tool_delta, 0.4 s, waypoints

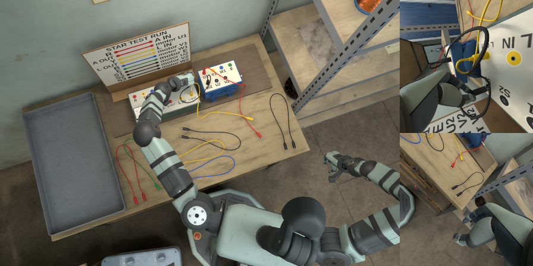R 526 1297 172, 8 94 -32, -26 33 91, 17, tips 13 19 104, 12 60 105, 6 36 62, -8 34 55. L -62 1310 585, -4 71 71, -100 0 -6, 0, tips 12 -33 105, 14 -46 106, 5 -37 57, -9 -34 51. Base. Camera 2268, 0 97 24, 100 0 0

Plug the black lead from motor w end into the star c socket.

R500500500t500500500i500500500m500500500r500501500 L502502500t501490497i502510497m500499497r500499498 B500500500
